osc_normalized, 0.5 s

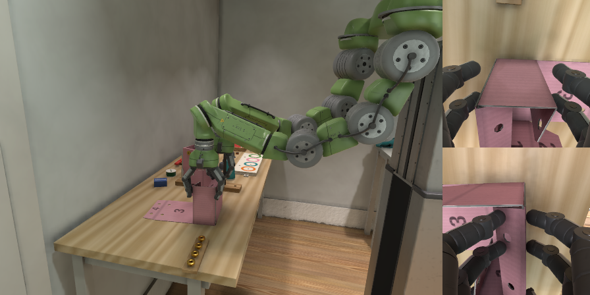R 554 -15 129, 6 0 -100, -100 0 -6, 20, tips 19 -18 146, 18 18 146, -18 18 146, -18 -19 146. L 581 123 116, 0 0 -100, 100 3 0, 72, tips 18 44 146, 18 -44 147, -18 -45 147, -18 44 147. Base. Camera 403 958 487, 14 -96 -25, -99 -15 2

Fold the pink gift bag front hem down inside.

[0.005, 0.001, -0.042, -0.001, 0.276, -0.001, 0.60, 0.000, 0.000, 0.000, 0.000, 0.000, 0.000, 0.000, 0.000, 0.000, 0.000, 0.000, 0.000, 0.002, 0.000, -0.001, 0.000, 0.000, 0.000, -0.15, 0.000, 0.000, 0.000, 0.000, 0.000, 0.000, 0.000, 0.000, 0.000, 0.000, 0.000, 0.000, 0.000, 0.000, 0.000]
